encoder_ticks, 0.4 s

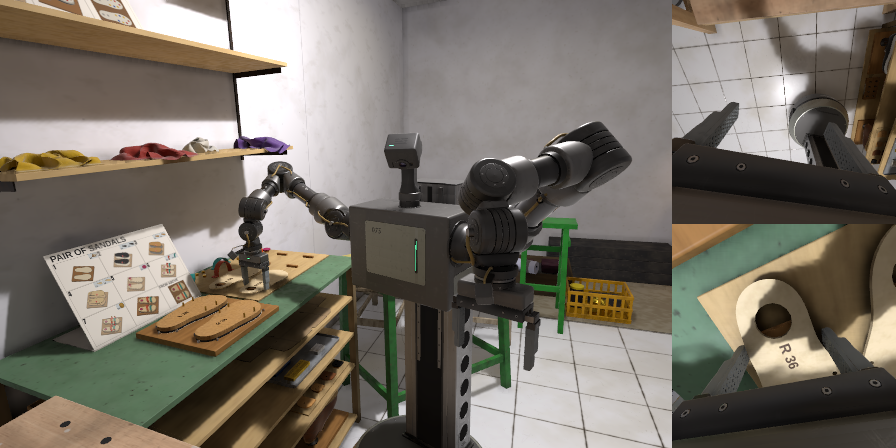R joints 17 115 -29 133 -66 11 -64, 263 -537 27, 0 0 -100, 17 -99 0, 93. L joints -25 137 29 105 -72 39 134, 456 439 191, 0 0 -100, 0 -100 0, 110. Torso joints 613. Base. Camera 1096 707 568, -70 -68 -22, -69 72 -5
2236,3362,1722,3563,1299,2170,1317,93,1766,3609,2373,3245,1232,2487,3571,110,613,0,0,2048

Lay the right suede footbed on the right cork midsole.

2239,3370,1730,3564,1296,2182,1319,82,1767,3608,2373,3245,1232,2487,3571,110,613,0,0,2048
